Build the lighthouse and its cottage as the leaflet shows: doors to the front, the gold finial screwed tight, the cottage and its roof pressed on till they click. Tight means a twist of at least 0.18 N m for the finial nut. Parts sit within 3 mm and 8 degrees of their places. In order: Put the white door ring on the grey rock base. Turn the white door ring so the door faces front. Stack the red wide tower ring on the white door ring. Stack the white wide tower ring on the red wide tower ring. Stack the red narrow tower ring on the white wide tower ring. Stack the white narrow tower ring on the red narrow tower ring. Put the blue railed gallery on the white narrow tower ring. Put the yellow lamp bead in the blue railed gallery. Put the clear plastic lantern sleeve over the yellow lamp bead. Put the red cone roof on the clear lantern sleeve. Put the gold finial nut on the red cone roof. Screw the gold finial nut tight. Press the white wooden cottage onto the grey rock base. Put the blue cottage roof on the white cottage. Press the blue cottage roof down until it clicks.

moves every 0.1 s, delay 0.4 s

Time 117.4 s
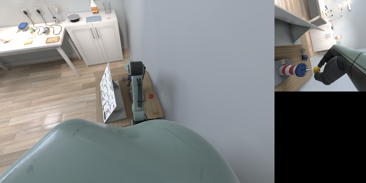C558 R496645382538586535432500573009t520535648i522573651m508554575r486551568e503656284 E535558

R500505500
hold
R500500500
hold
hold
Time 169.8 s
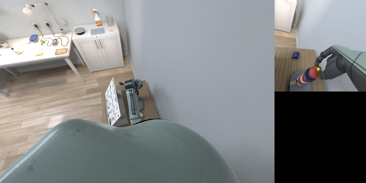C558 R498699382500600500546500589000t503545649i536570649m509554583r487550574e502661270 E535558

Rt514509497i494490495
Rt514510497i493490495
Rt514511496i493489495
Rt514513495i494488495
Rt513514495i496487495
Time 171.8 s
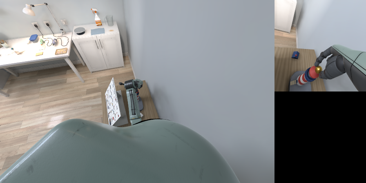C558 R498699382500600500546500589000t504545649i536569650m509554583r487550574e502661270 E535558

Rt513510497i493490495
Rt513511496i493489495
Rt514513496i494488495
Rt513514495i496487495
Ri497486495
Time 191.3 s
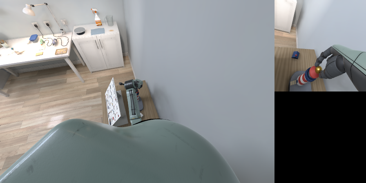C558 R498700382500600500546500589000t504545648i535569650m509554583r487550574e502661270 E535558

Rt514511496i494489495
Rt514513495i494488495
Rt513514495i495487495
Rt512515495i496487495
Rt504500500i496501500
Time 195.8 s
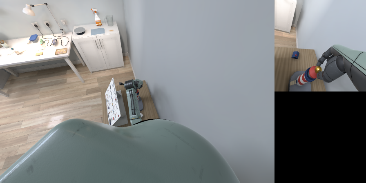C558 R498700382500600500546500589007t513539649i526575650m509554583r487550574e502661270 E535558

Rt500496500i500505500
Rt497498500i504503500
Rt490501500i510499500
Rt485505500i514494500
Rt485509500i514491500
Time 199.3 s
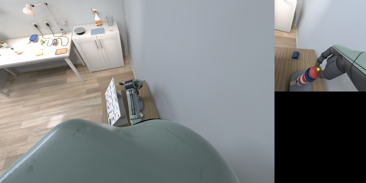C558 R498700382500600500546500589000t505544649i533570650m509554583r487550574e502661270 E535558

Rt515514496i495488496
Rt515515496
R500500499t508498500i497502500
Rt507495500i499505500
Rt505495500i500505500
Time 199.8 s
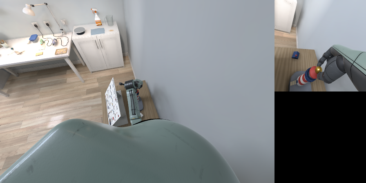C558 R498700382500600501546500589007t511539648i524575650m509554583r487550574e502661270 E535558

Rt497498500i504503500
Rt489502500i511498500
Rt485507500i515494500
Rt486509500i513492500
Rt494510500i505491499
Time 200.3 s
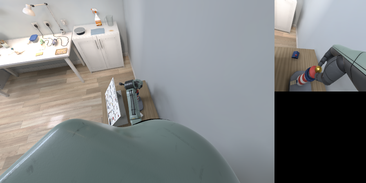C558 R498700382500600500546500589015t518533649i522580650m509554583r487550574e502661270 E535558

Rt504512499i497488498
Rt512514498i493486496
Rt514508499
Ri494490496
Rt513507499i494491496
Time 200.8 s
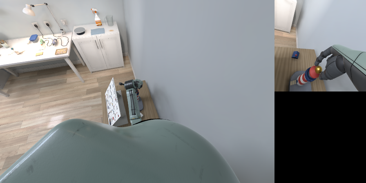C558 R498700382500600500546500589000t502545649i537570650m509554583r487550574e502661270 E535558

Rt514508498i494491496
Rt515508498i493491496
Rt517509497i493490495
Rt518510497i493490495
Rt518511497i495488496
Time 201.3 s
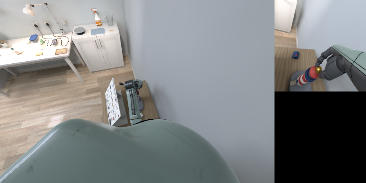C558 R497700382500600500546500589000t504544648i533570650m509554583r487550574e502661270 E535558

Ri497488496
Rt508512496
Rt503503498i500497498
Rt500491501i499509501
Rt499483503i499514502
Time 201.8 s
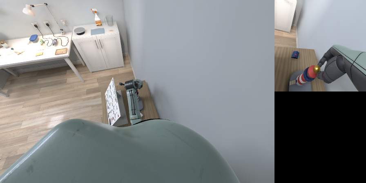C558 R498700382500600500546500589000t517543648i523571649m509554583r487550574e501661270 E535558

R499499499500500500500
hold
hold
hold
hold
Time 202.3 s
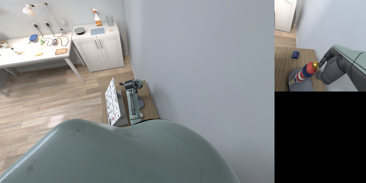C558 R498700382500600500546500589012t519535648i521580649m509554583r487550574e502661270 E535558

R500500500i499500501m499499504r500499503
Rt500499501m499499506r500499505
Rm500499504
Rt500497501i500503501m500499504
Rt500487502i500511501m499502518
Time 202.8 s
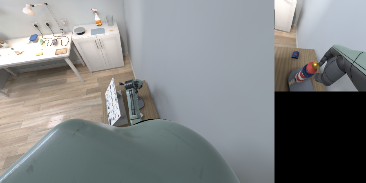C558 R498700382500600500546500589016t519533648i521581650m508553584r487549575e502661270 E535558

Rt501475502i502526502m497522546
Rt501463499i506534500m499556556
Rt501470498i509528499m500568542
Ri507519496m502554516
Rt500490498i505509498m502523501
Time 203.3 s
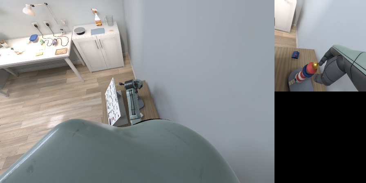C558 R498700382500600500546500589034t519520651i521593652m507554609r487549579e502661270 E535558

Rm501509500
Rm501503500
R499500501t500503501i500496501m500496500
R496499504t500507501i500494500m500491500
R493498507t500510501i500492500m500488500
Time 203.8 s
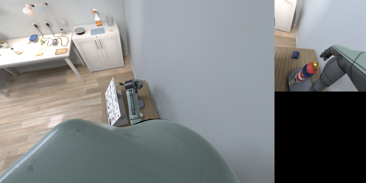C558 R498700382500600500546500589115t520488648i530625649m508623650r487549579e502661270 E535558

R492499508t500511500i500492499m500489500
R493499508t500511500i500492499m500489500
Rt500510500i500491500m500489500
Rt500511500i501490500m500489500
Rt500511500i501489500m500489500
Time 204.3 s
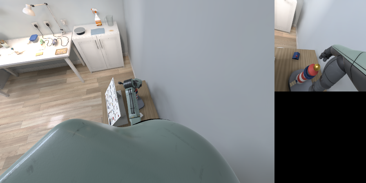C558 R495700385500600500546500589097t520498649i530614650m508613650r487549579e501660273 E535558

Rt500510500i500489500m500489500
Rt500510500i500489500m500489500
Rt500510500i500489500m500488500
Rt500509500i500489500m500488500
Rt500509500i500489500m500489500
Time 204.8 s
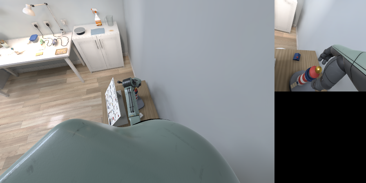C558 R494699386500600500546500589064t520514649i531598650m508596650r487549579e500660274 E535558

Rt500510500i500489500m500489500
Rt500510500i500489500m500489500
Rt500511500i500494500m500495500
Rt500511500i500494500m500500499
Rt500504499i499496499m500496498
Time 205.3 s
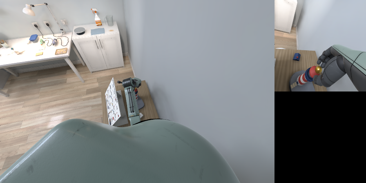C558 R494699386500600500546500589033t520528649i531581650m508578650r487549579e500660274 E535558

Rt501514495i498491497m500489496r500500497
Rt502523491i498486495m499484494
Rt503525490i498485494m499484493r500500496
Rt503528488i498484494m499484492r500500497
Rt502524491i497487495m500487494r500500497
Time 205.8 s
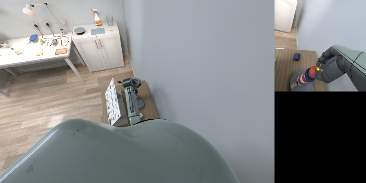C558 R494699386500600500546500589018t520537649i531575650m508574650r487549579e500660274 E535558

Rt503526490i497486495m500486494r500500497
Rt503530488i497484494m499484493r500501497
Rt504534485i497482493m499482491r500501497
Rt504535485i497481493r500501497
Rt504531487i497483494m499483492r500501497
Rt504534485i496482493m499481491r500501497
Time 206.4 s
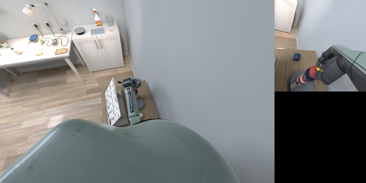C558 R494699386500600500546500589016t520538648i531573650m508572650r487549573e500660274 E535558

R499500500t504533486m499482491
R500501500t503526490i497486494m500486493r500501498
R500503500t503522492i498487495m500488494
R500504500m500488495
R500504499499503500500t503526490i497486495m500486494
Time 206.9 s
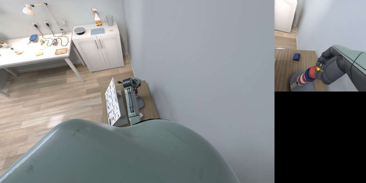C558 R494700386500600500546500589015t520539648i531573650m507572650r487551568e500660274 E535558

R499504499499507500500t504532487i497483494m500484493
R499504500500510500500t504534485i497482493m499482491
R500504499500511500500
R500504499499510500500t506534485
R500504500499510500500
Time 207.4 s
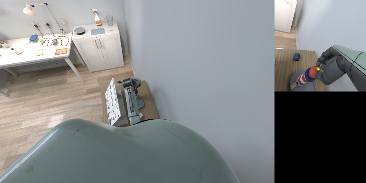C558 R494700386500600500549500587016t519538647i531573649m508572649r487552567e500659275 E535558

R500504499499511500500
R501504499499511500500
R501504499499511500500
R501504499499511500500t511534486m500480491
R501504499499511500500
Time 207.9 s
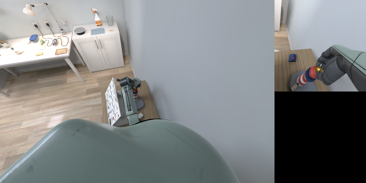C558 R494700386500600501565499576014t516539647i532572649m507573649r487552567e498658278 E535558

R501504499499511500500
R501504499499511500500t513533487
R501504499499511500500
R501504499499511500500t514531487m499481491
R501504499499511500500
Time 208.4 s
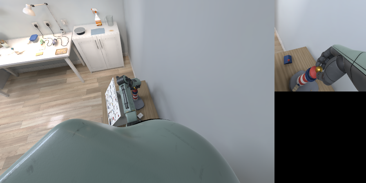C558 R494700386500600501578499562014t514539647i532571649m508573650r487552567e495656282 E535558

R501504499499511500500
R501504499499511500500
R501504499499511500500t515531487i495485494
R501504499499511500500
R501504499500509500500
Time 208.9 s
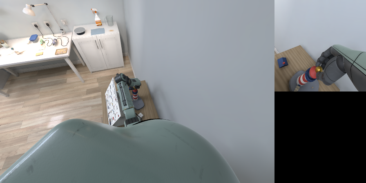C558 R494700386500600501589499546014t515539647i532571649m508573650r487552567e493654287 E535558

R501504498t516532487
Rt517533486i496484494m499480491
hold
hold
R501503498499496500500
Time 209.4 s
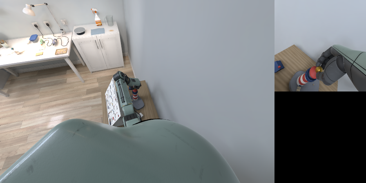C558 R494700386501600501595499531015t515539647i531571649m508573650r487552567e492652290 E535558

R501502498499490500500
R501501498499487500500
R501500499499486500500t515529489i497484494m500483492
R501500499500490500500t506514496i499492498m500493497
Rt498500500i500499500m500501500
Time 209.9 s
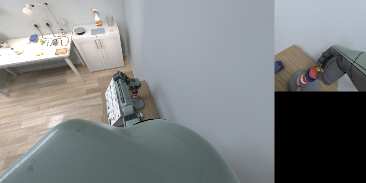C558 R494700386501600501593499537015t516539647i531572649m507573650r487552567e492653288 E535558

Ri500500499m500502500
Rt497500499i499500499m500502500
Rt499500499i499500499
Rt499499499i499501500m500502500
Rt500495500i500505500m500507500r500499502
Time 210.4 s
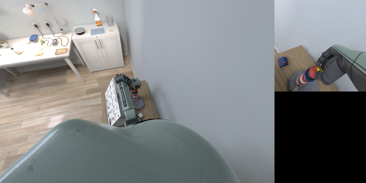C558 R494700386501600501585499552017t519537648i531574650m507573650r487552567e494655284 E535558

Rt501494501i500507501m500508500r500498506
Rt502496501i500507500m501505500r500497509
Ri500503500r500498509
Rt501500501i500499500r500499507
Ri500499501
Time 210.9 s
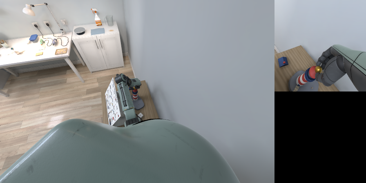C558 R494700386501600500585499552025t517534647i531577649m507578650r487551568e494655284 E535558

hold
Rr500500501
Rt501500500m500501500
R499492500t501496500i500504499m500504500
R499481501t501493500i500507499m500507500
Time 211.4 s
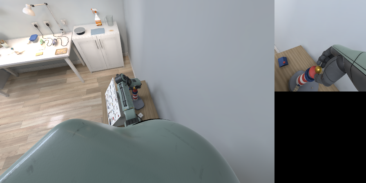C558 R494700386501600500586499552032t519531649i531581650m508581650r487548579e494655284 E535558

R499477501t500494500
R500480501
R500487501
hold
R500499500
hold
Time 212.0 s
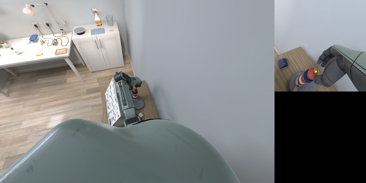C558 R494692386501600501586499552044t519525649i531588650m508588650r487548580e494654286 E535558

hold
Rt500498500i499503501m500498499
Rt500489502i497513503m499484491
Rt500475501i495524502m499468468
Rt501471500i494530499m499467455
Rt500473497i493523496m501483456
Rt500484497i494513496m501497473
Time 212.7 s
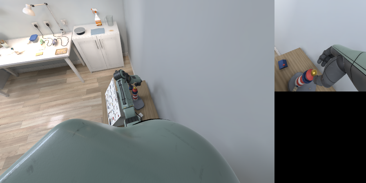C558 R494690386501600500586499552046t519524649i530590650m508587649r487548580e493654287 E535558

Rm501498488
Rm501499493
Rm500499496
R500501498500500501500t500506501i499500500
R502505492500504501500t500510501i499496500
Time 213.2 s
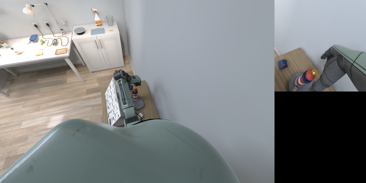C558 R494690386501600500586499552080t519488648i521620650m507554595r487548580e493654287 E535558

R505511484501510501500t500512501i499493500
R508519475502515501500t500512500i500490499
R510526469503519501500t500511500i500490499
R511531467504521501500t500511500i500490500
R512535467504522501500t500511500i500490500
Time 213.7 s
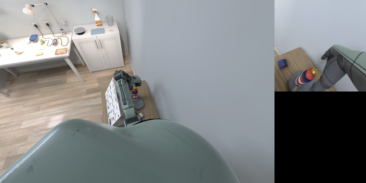C558 R494691384500600501588500548071t520494649i519617651m508553590r487548580e494655284 E535558

R513538467504522501500t500511500i500489500
R513538469504522500500t500501500i500498500
R512538470502524500500t500511499i501488499m500500498r500500498
R512538470500526500500t500499500i500498500m500500499r500500501
R512537470499526500500t500503500i500496500r500500501
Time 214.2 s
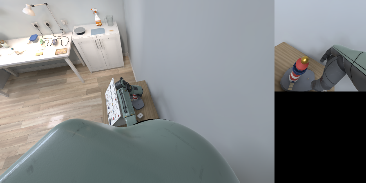C558 R500708367499600509599500511046t520511649i519601650m508553590r487548580e497660271 E535558

R510536471498526501500t500505500i500495500r500500501
R506534470497526501500t501519497i502481497m500500497r500500497
R502530471496524502500t500501500i500501500m500500501r500500499
R499523474495520503500
R496517479495515504500r500500502
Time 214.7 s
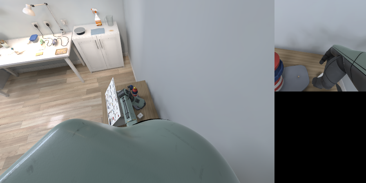C558 R507729350504599511593500464037t520517649i520593650m508553589r487548580e499661269 E535558

R495512484496511504500
R497508489497508503500
R499503495498504502500
R499500499
hold
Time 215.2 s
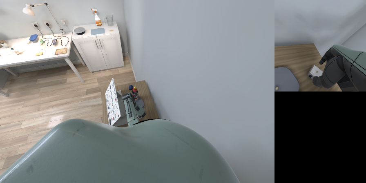C558 R507743335502600502573500431034t520520649i520593650m508553590r487548579e499660272 E535558

R500500500
R501502500t500502500i500498500
R502509501t500505500i500497500
R503516503t501512499i501490499m500500497r500500497
R503517503t500501500i499500500m501500500r500501500
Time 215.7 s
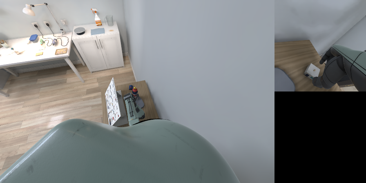C558 R506745333500600500569500427035t519519649i520593650m508553590r487548580e500660273 E535558

R503514503i500501500m500500501r500500501
R502508501i499504501m500500502r500500502
hold
R500499500
Rt500503500i500498500
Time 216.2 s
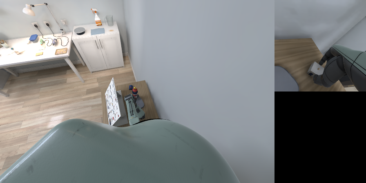C558 R507752334500600500569500427028t520524648i520590650m508552589r487549579e499659277 E535558

Rt500506500i500494500
hold
Rt500504500i500494500
Rt500504500i501494500
Ri501494500
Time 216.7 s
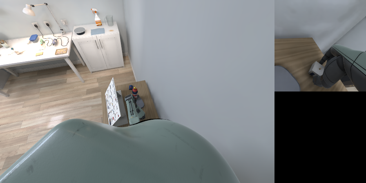C558 R507752334500600500569500427028t520524649i520590650m508552590r487548580e499658278 E535558

Rt500500499i500497499
Rt501516496i502482495m500500497r500500497
Rt503532490i505469489m500499496r500500496
Rt504541485i507462484
Rm500500496r500500496
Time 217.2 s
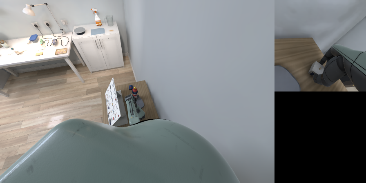C558 R507752334500600500569500427022t520528649i520584651m508552590r487548580e499658278 E535558

Rt505540485i507461484m500500496
Rm500500496r500500497
Rm500500496r500500497
hold
R500498500m500500496r500501497
